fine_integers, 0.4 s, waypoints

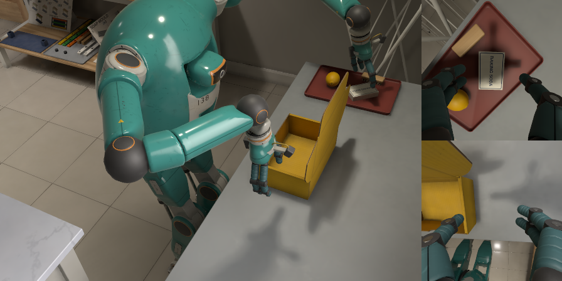R 436 -205 952, 14 13 -98, 2 -99 -13, 89, tips 0 -57 145, 12 50 146, -12 49 146. L 522 414 887, 19 15 -97, 65 -76 1, 91, tips 0 56 146, 12 -52 147, -12 -51 147. Base. Camera 748 -957 1835, -40 62 -68, 88 48 -8
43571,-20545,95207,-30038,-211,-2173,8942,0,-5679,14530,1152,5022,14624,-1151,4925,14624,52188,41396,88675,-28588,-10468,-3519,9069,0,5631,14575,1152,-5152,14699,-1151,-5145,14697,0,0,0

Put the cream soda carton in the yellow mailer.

43573,-20564,95215,-30064,-206,-2167,6282,0,-4317,14543,1152,3716,14635,-1151,3637,14618,52187,41385,88689,-28554,-10551,-3546,7746,0,5034,14600,1151,-4832,14697,-1152,-4926,14696,-86,-32,0
